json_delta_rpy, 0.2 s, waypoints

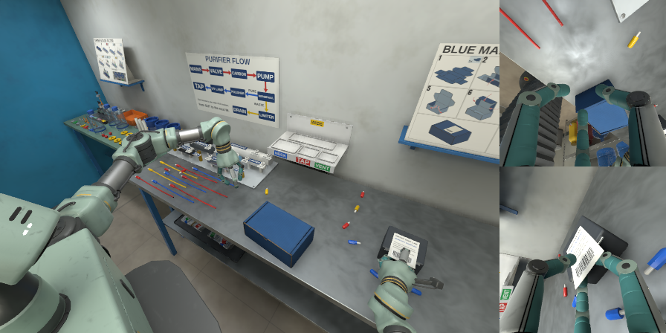R 761 -272 83, 93 13 -35, -34 -5 -94, 27, tips 0 -20 147, 19 11 147, -20 11 148. L 576 335 170, 2 -21 -98, 100 9 0, 46, tips 0 31 146, 27 -15 146, -27 -15 146. Base. Camera 168 -281 784, 51 62 -59, 74 -67 -8

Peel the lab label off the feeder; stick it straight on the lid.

{"right": {"position": {"x": -5.0, "y": -5.7, "z": -3.7}, "rotation": {"roll": 0.0, "pitch": 0.0, "yaw": 2.0}, "grip": 0.14, "thumb": {"thumb_x": 0.0, "thumb_y": -0.2, "thumb_z": 0.1}, "index": {"index_x": -1.3, "index_y": -0.8, "index_z": -0.5}, "middle": {"middle_x": 5.3, "middle_y": -8.3, "middle_z": -3.4}}, "left": {"position": {"x": -0.3, "y": 0.3, "z": 0.2}, "rotation": {"roll": 0.0, "pitch": -0.1, "yaw": 0.0}, "grip": 0.33, "thumb": {"thumb_x": 0.0, "thumb_y": 0.2, "thumb_z": 0.1}, "index": {"index_x": 0.3, "index_y": -0.2, "index_z": 0.1}, "middle": {"middle_x": -0.2, "middle_y": -0.2, "middle_z": 0.1}}, "base": {"forward": 0.1, "left": 0.1, "turn_left": 0.0}}
